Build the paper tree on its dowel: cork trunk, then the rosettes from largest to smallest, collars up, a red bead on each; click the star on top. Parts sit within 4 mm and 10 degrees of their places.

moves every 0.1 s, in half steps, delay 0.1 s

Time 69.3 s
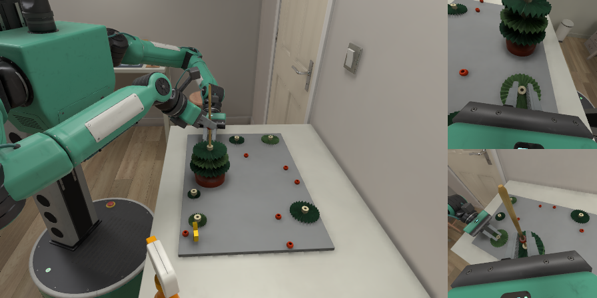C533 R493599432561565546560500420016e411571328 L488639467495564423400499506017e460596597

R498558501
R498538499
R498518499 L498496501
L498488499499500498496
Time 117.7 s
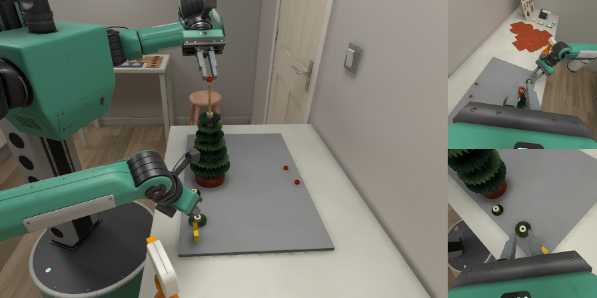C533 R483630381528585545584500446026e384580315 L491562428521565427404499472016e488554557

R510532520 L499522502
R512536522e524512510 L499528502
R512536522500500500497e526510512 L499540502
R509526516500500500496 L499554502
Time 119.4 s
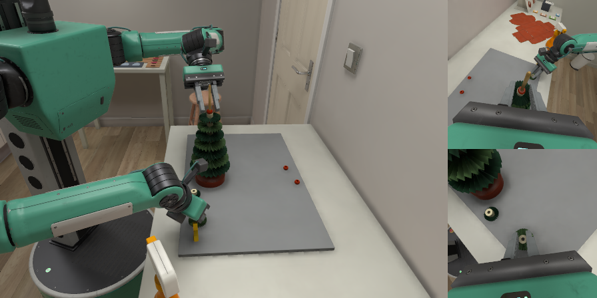C533 R487639386529585545584500446017e389583318 L491584428521565427404499472031e488565560

R499452504500502500500 L496490507
R499430511500504500500 L494484516
R502412522500506500500 L493482535
R505404532498508501500 L496486553499498498500
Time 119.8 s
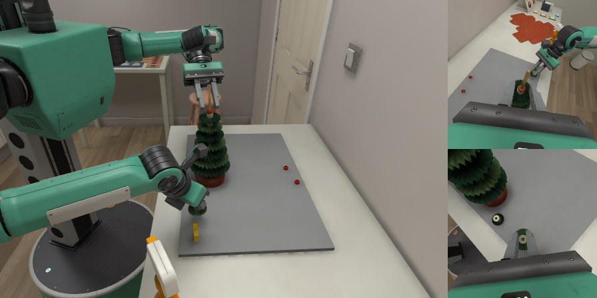C533 R487628388530585544583500444017e389580317 L491582430521565427404499472031e487564561

R505402540498508501500 L515504556499496498500
R506400544500510500500e529456509 L538522550500494500497
R505404542500510500500e532454512 L560538537501494502496e483526536
R505404540500510500500e533456516 L572548528500492500500e488522524
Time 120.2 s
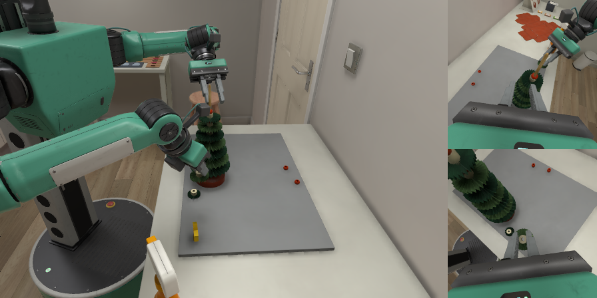C533 R489604397533585541578499438016e396569319 L498586442523565428405499468027e482568573

R505404540500510500500e534454518 L575552523500490500500
R503404541500510500500 L575556525500490500500
R503402541500512500500 L575554523499492498500
R505404540500512500500 L574556521499492498500
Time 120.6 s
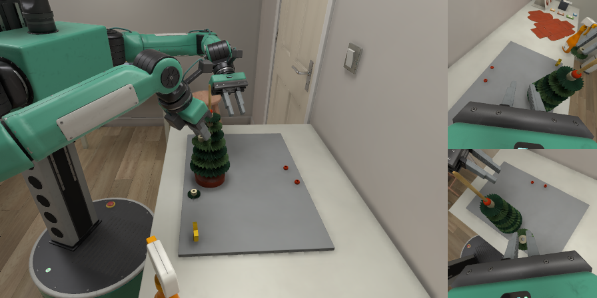C533 R490586405536585538574499432017e402561322 L513596446528565429407499463027e481572576

R505404542502510499500 L573560517500490500500
R504404545502510499500 L573562515500490500500
R504414553500512500500e538440539 L568564513500490500500e505522486
R505428565500512500500 L565566509499490498500
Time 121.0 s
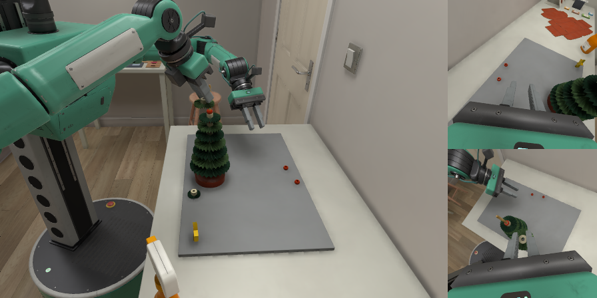C533 R491565414539585535567500426017e409550328 L530610450532565431410499457027e480578576

R507456573500512500500 L564568507499490498500
R509484572500510500500 L562570506500490500500
R507500554500506500500 L554562502500492500500
R503504532499504498500 L544552500500494500500
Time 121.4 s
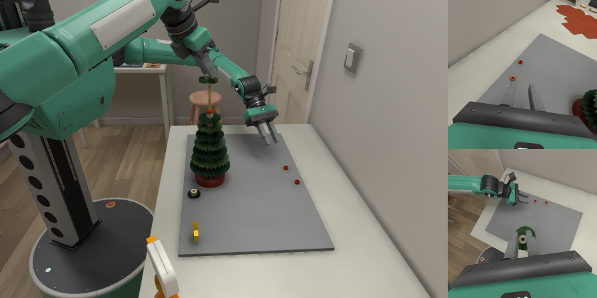C533 R494558430541586531561500421017e420539340 L546627451537564433413498450027e482586570

L527534501499496498500
R496500501 L515518500499496498500
L506508500
hold
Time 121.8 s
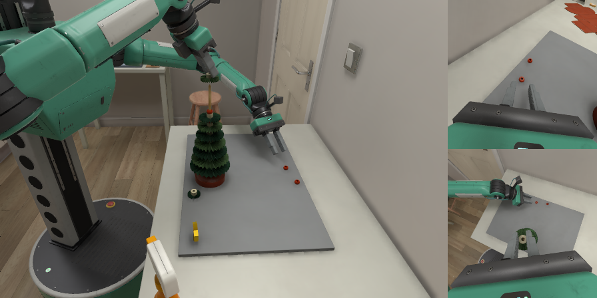C533 R494559432542585531560499420017e420539341 L550633451539564434415499448027e482588568

hold
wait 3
R495498497 L497496497
hold
hold
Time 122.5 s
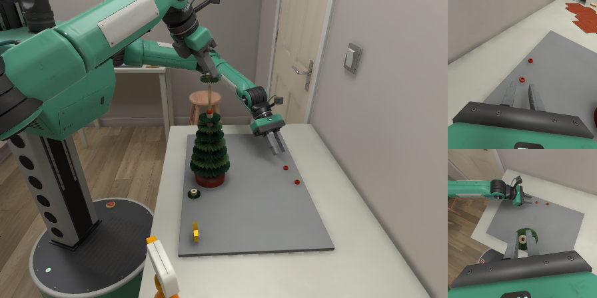C533 R494559432542585531560499420017e420539341 L550633451539564434415499448027e482589568

L498496499
hold
R498500499500500500497 L498498499
R498508499500500500509 L499502496
R498516499 L503508489
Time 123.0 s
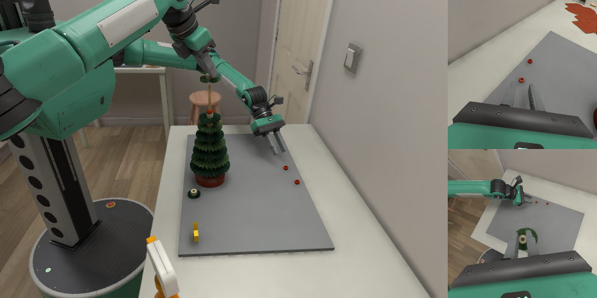C533 R493559432542585531560499420016e420539341 L550633450539564434415499448027e482589568

R498522501 L511516478
R498526501 L515522473
R498540499 L515526471
R498556499 L515528471502500499497e512508459
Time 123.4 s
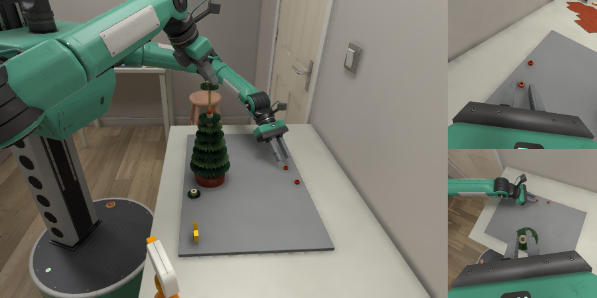C533 R494567432542585531560499420016e420543339 L554638445539564434415499448027e484591561

R498560499 L511520478
R498558499e500526492 L505510488500500500497
R496540501 L501504496
R498524501500500500500 L498500499500500500497
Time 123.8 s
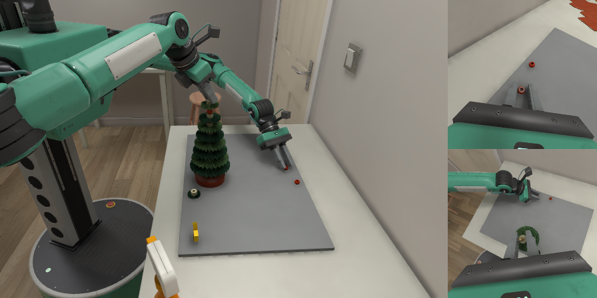C533 R493579432542585531560499420016e420548338 L556641441539564434415499448021e485592556

R498508499
R498500499500500500515 L498498501500500500497
hold
hold
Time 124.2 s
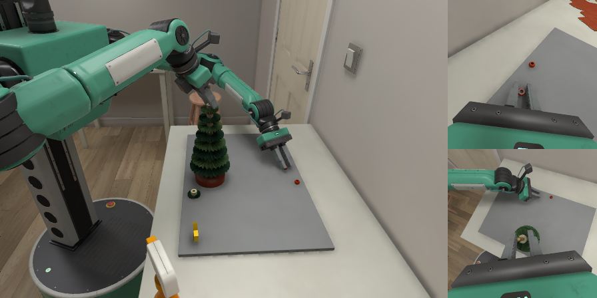C533 R494580431542585531560500420031e420549337 L556641441539564434415499448016e485592556

hold
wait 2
R496496501 L498496501
R493490498 L498488501
R487486491 L496474499
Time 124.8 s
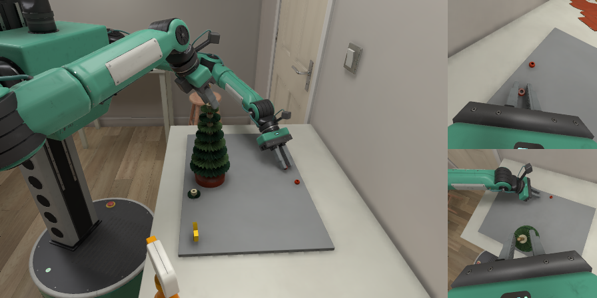C533 R493579431542585531560500420031e420549337 L556641442539564434415499448016e485592556

R471484479 L491450498
R456492467501500498500 L482430497499502498500
R452516459505500495500 L467418492499504498500
R457544458507500494497 L451414488500506500500
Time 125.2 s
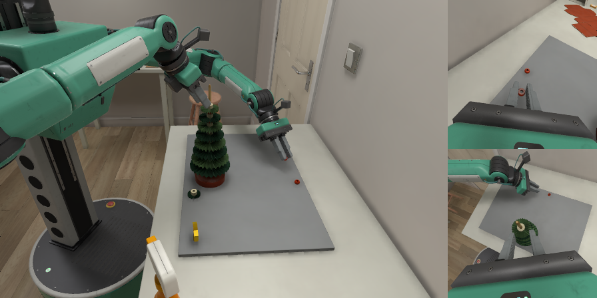C533 R486579425544584532560500420031e412550330 L552627441539564433414499449016e486586559

R471568462508500492500 L444412486500506500500
R478584467508500490500 L442414487500508500500
R481588468507500488500e445558465 L441416487501508502500e504460505
R481586468509500487500e442556468 L441416487500508500500e504454505
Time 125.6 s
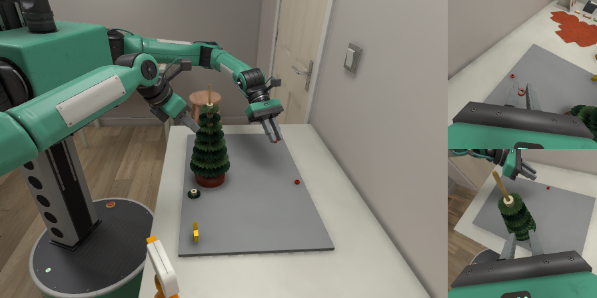C533 R481596417550578537560500420028e400563321 L540609438535564432411499454016e486578562

R481586468509500489500e441560473 L438414486500508500500e503458503
R481588468508500490500e442556477 L440416485500508500500e505466495
R481586470508500490500e443550480 L441416487500508500500
R482584472508500490500e444550484 L441416487500508500500
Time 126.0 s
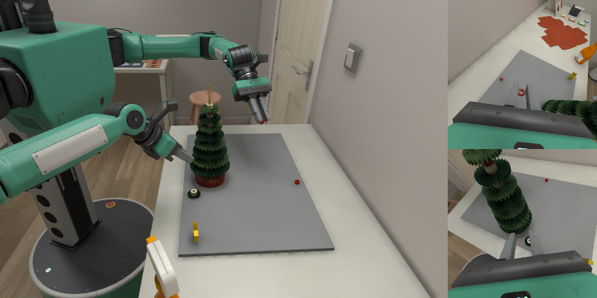C533 R477616410556571542560500420028e386575315 L527591435531564430409499459016e486569563

R484574473508500490500e449542489 L441414487500508500500
R485562477506500492500e459534493 L441416487501508502500
R489542484505500495500e474520497 L441416489501508502500
R494526491503500495500 L439418488500508500500
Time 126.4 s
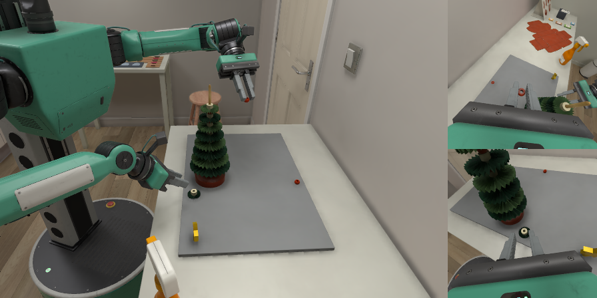C533 R474629405560566546560500420028e378581314 L516575433527565429407499464016e487562562

L432424485500508500500
R498502501 L427436485500508500500
L424458486500508500500
L430484486500506500500
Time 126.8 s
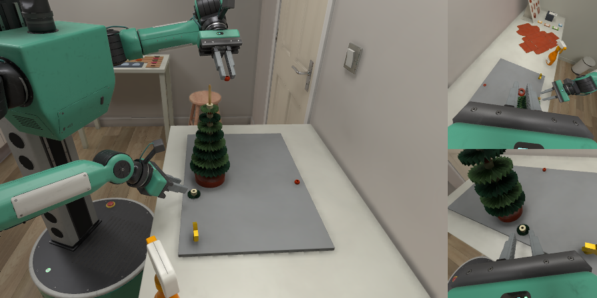C533 R474631404561564546560500420028e375583313 L501560430523565427405500469016e487554558

L450500491498504501500
L468504496
L485504500500502500500
hold
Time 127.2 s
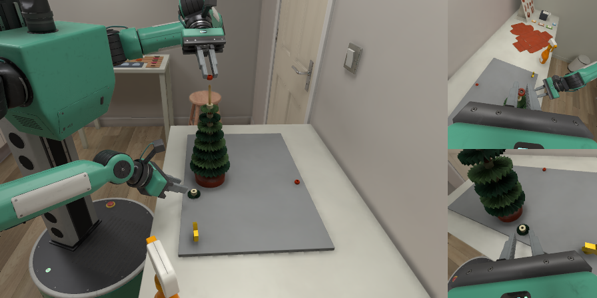C533 R474631405561564546560500420028e376583313 L491560428521565427404500472016e487552556

hold
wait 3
R499498504 L499500504
hold
hold
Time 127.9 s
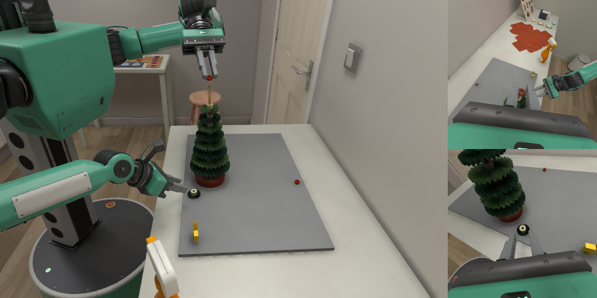C533 R474631405561564546560500420028e376583313 L491560428521565427404500472016e487552557

hold
R498498501500500500497
hold
hold
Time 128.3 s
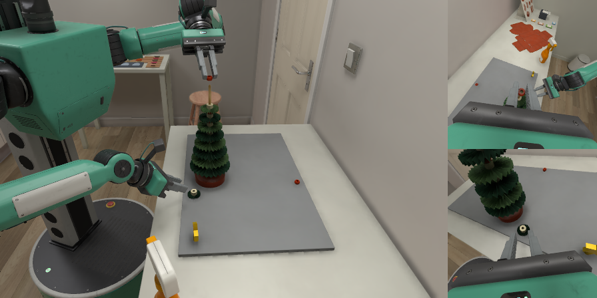C533 R474631405561564546560500420025e376583313 L491560428521565427404500472016e487552557

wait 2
R504502505 L499504498
R509508510500500500503 L499512496
R519516516 L499520496
R525524522 L500524500
R527528524500500500497 L499532502
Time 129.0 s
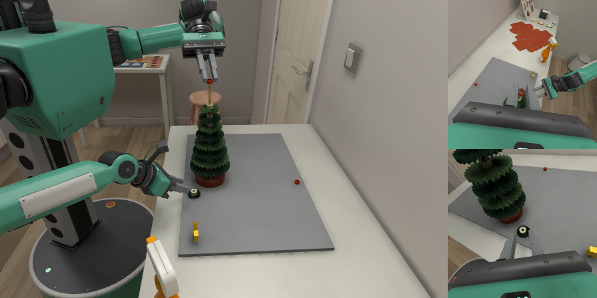C533 R476633406561564546560500420028e379585314 L492563427521565427404499472016e488554556

R525526522 L497540503
R519518516 L499546502e500520506
R511512509500500500497 L498546501
R504504505 L496534501
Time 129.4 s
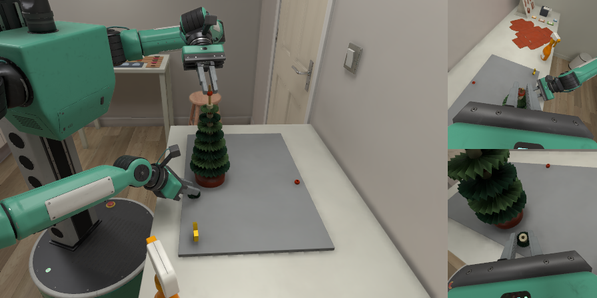C533 R482639411561565546560501420025e386589318 L492572427521565427404499472016e488558558

R499500502499500498497 L498518501
L499506502
R498498501500500500497 L496502501500500500515
hold
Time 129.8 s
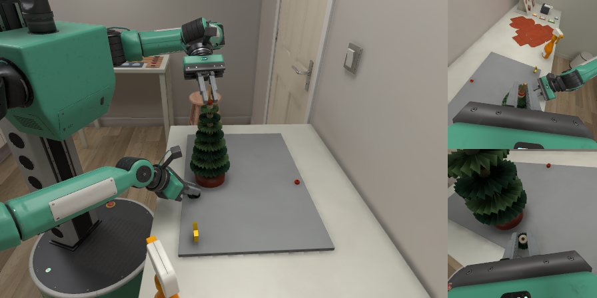C533 R482640411561564546561500420018e386590318 L492577427521565427404499472018e488561558

hold
hold
L499498502
R498498501498500501496
R498496501498500501509 L499496502
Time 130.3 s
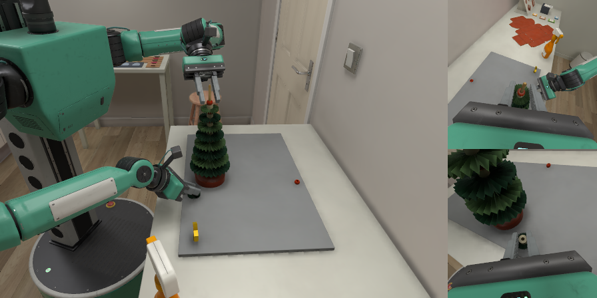C533 R482640411561565546560500420017e387590318 L491577427521565427404499472031e488561558

R499488502e506490500 L498490507
R499476502e503484497 L495484514
R498458501e503478497 L491484536
R498438501e503472495 L494488554
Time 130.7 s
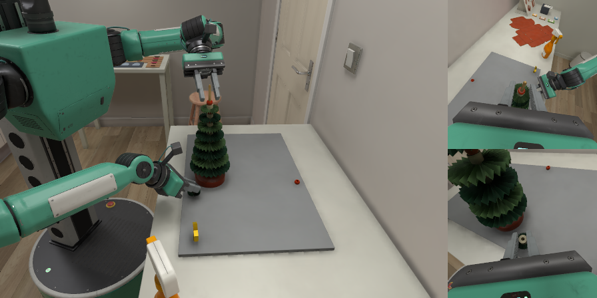C533 R482636411561565546561500420018e387588318 L491575429521565427404499472031e487560559

R499418504e504460493 L513504556500496500500
R499406504e510454497 L536524548500494500497
R502402508e512450497 L556544537500494500500
R505402511 L570554529500494500500
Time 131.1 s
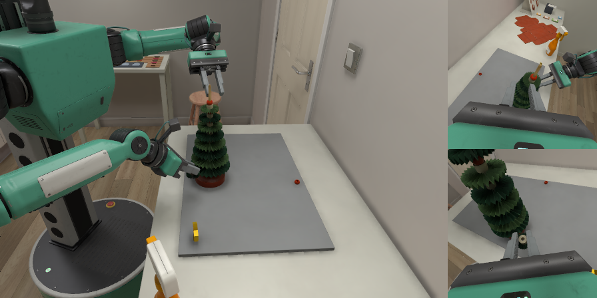C533 R482618411561565546560500420018e387580316 L496578440523565427405499469028e483562570

R506400513 L576556527500492500500
R506402515 L573558526500492500500
R506404515e523456508 L570558520499492498500e497520503
R507402517e524454510 L571558516499492498500e498528501
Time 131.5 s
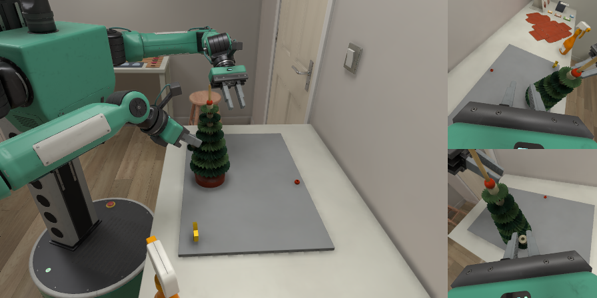C533 R484597414561565546561500420018e391570317 L513591445527565429407499464028e481569575

R506402515e524454512 L573560509500492500500e502532493
R506404515e525456514 L571564501500490500500e509532479
R506402515e525454516 L570562489500490500500e514528467
R507404517e526456518 L566564484500492500500e514530461
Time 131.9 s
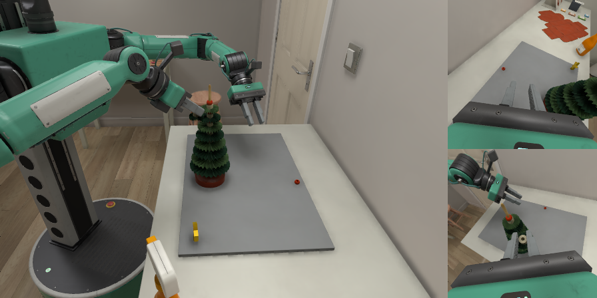C533 R486576417560565546560500420018e396560320 L529605446531564430409499458028e482575574

R512410528e536456525 L564566476499492498500e518530452
R519424538e544460532 L562566470499492498500
R523452548e549470536 L561562465499492498500
R524480551e549480536 L558562461500490500500
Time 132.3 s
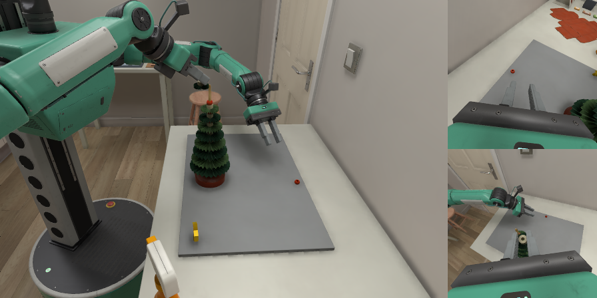C533 R490558424560565546560500420018e404550325 L544619440535564432412499453028e485581565

R520500542 L551554465500492500500
R511504526 L542546470499494498500
R503502512 L528530480499496498500
L515514488500496500500
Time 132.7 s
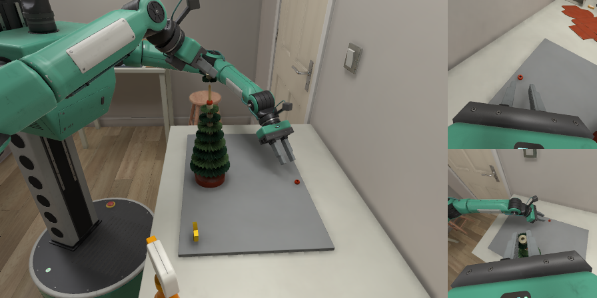C533 R494558432560565546560500420018e412547331 L555632433539564434414499449028e488588551

L507504494
hold
L498498501
hold
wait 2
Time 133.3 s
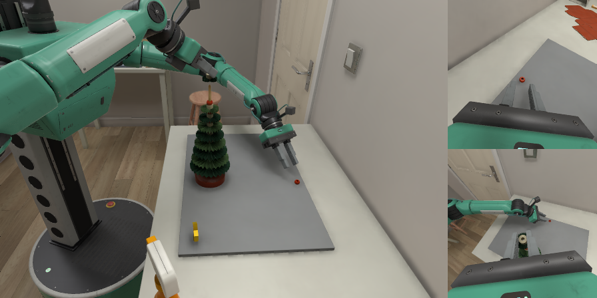C533 R494558432561565546560500420018e412547331 L556633432539564434415499448028e488588549

R496498499
L496496499
hold
R498498501 L498498499
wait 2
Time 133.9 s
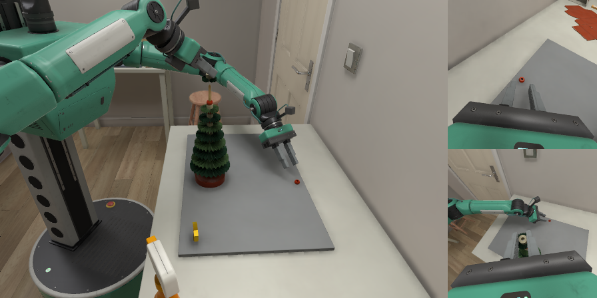C533 R493558432561565546560500420018e412547331 L556633432539564434415499448028e488588549

R498506501 L501502496
R498512501 L504506491
R498518501 L509516481
R498522501 L515524473
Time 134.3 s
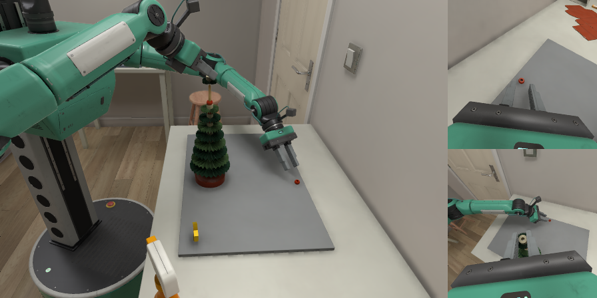C533 R494560432561565546560500420018e412548331 L557634430539564434415499448028e488589548

R498528501 L517526471
R496532501 L517524472499500498497
R496536501 L511520480499500498496
R498536501 L505512488
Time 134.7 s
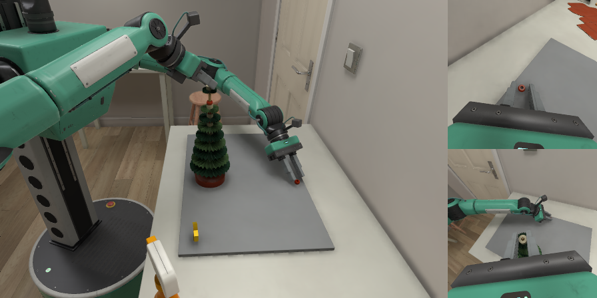C533 R493568432561565546560500420018e412552330 L561641423539564434415499448024e489593538

R498528501 L501504496500500500497
R498516501
R498506501 L499496502500500500497
R498500501500502500515
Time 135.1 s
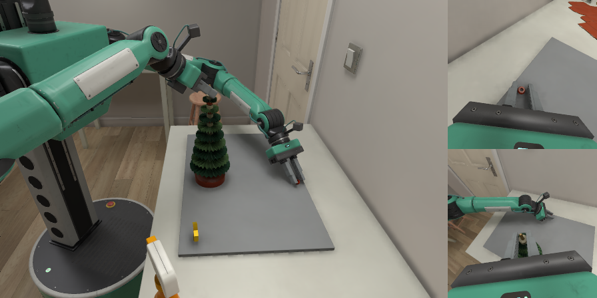C533 R493572432561565546561500420017e411554329 L561642423539564434414499448018e489593537

L498498501500500500497
hold
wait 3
R496498501 L498496501
R493490498 L496486501
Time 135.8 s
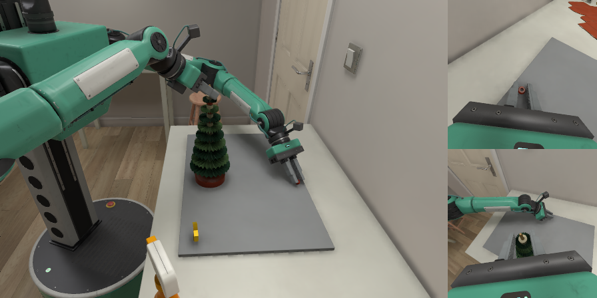C533 R493572432561565545560500420032e411555329 L562642423539564434414499448017e489593537

R485482492 L496472501
R466482476500502500500 L490452501
R455486463500506500500e455492473 L482436501
R462496461499512502500 L473428501500502500500
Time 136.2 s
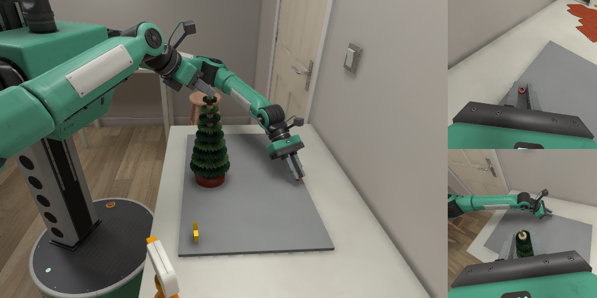C533 R489570428561565544559500419032e405553325 L560634423539564434414499448017e490589539

R476510465495520505497 L464432504500504500500
R492524469494528508500 L457438503500506500500
R500532469494534510497 L454438504500506500500
R500534471497536511500 L451436503500506500500
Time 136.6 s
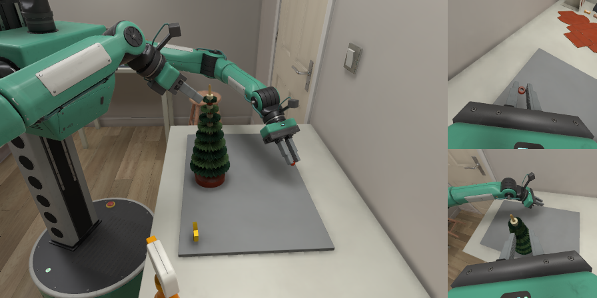C533 R485573420565569531544500410026e402551324 L552620423537564433413499451017e490582545

R500532469496534509497 L452438505500506500500e500468523
R499532467496534509500 L451436503500506500500
R500532469497536511497e515492510 L451438503500506500500
R500534469497536511500e518494512 L451438501500506500500
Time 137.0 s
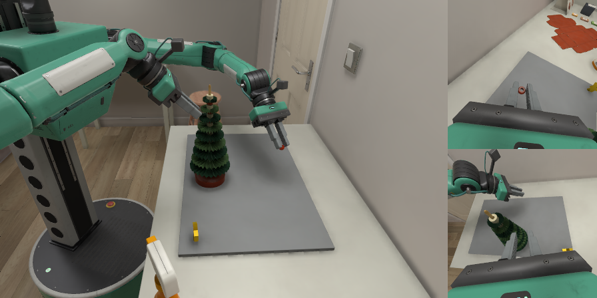C533 R485580413566574515522500402023e404551325 L543608424535564432411499454017e490577549

R500534469499536511500e515498508 L452436505500506500500
R499534467499534511500 L451438503500506500500
R500532469499534511500 L451438503500506500500
R500534469501536512500 L451438503501506502500
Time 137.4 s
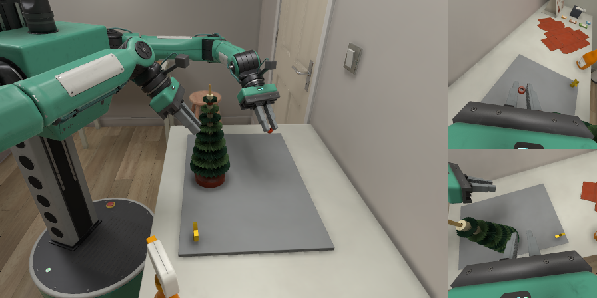C533 R486588405560580495492499400020e408550327 L532593425532564430409500458017e489569553

R500534469503536512500 L453438502500506500500
R497534468503534510500 L451436503500506500500
R497532468503534510500 L451438503
R497532468503536510500 L451436503500506500500
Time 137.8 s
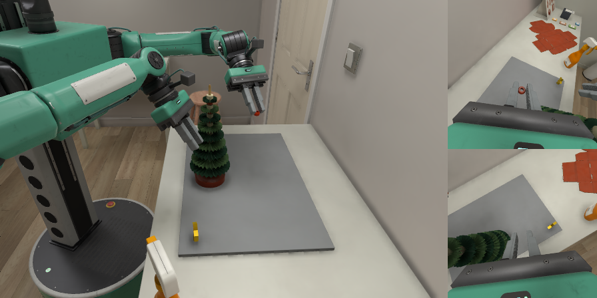C533 R486595399552584483469500405020e410552328 L523582426529564429408499462017e489565554

R497534468505534509500 L451438503500506500500
R497532468505534509500e507510502 L451440503500506500500e496466501
R497534468505536509500 L449440502500506500500
R497532468506534509500 L443446503500506500500
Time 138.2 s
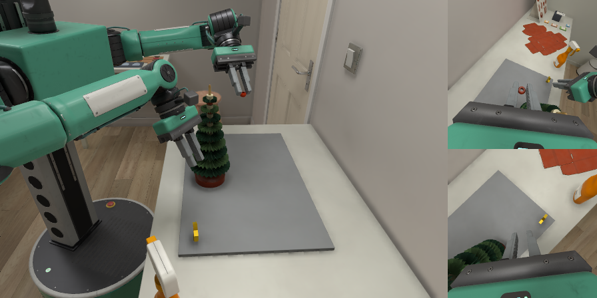C533 R486603392539588474445500417020e412555329 L512568426526565428406500465017e488557555

R498534469508534508500 L437456505500506500500
R497532468508534506500 L433474504500506500500
R497532468506534507500 L433490504500506500500
R497532468508534506500 L447500504
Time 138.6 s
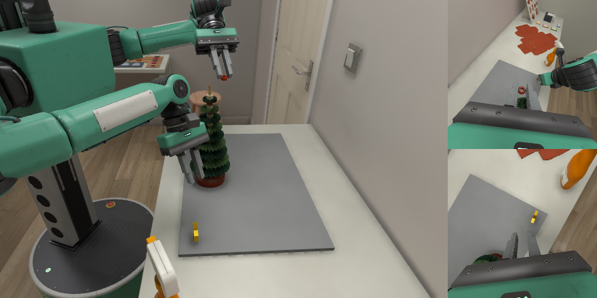C533 R486611383525592470423500436020e412560329 L497559427523565427405500470017e487552556

R496534470510534506500 L466504505500504500500
R495532468510536506500 L484504502
R498532469507534504500
R499530473507530502500
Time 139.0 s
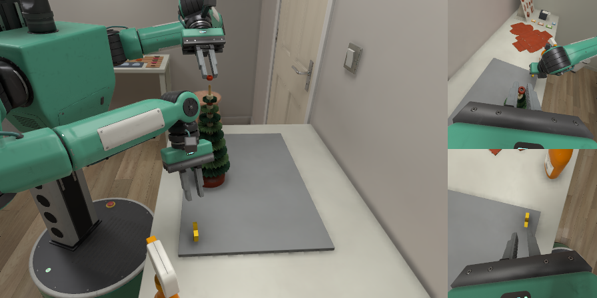C533 R485619376512595471409499459020e411565328 L491560428521565427404500472017e487552557

R496526478507526502500e498512499
R496516485507520502500
R497508490504512501500 L496498501
hold
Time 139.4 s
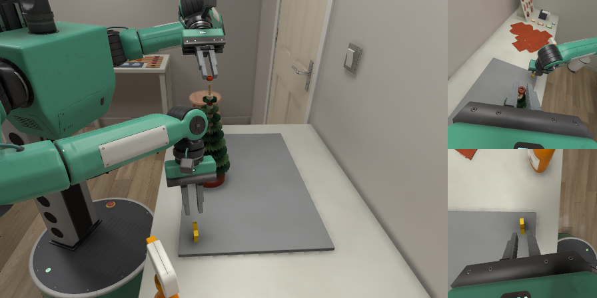C533 R485624372506596474403499475020e410567327 L491560428521565427404500472017e487552557

hold
R498498501
hold
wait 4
R500502500500504500500 L499506502
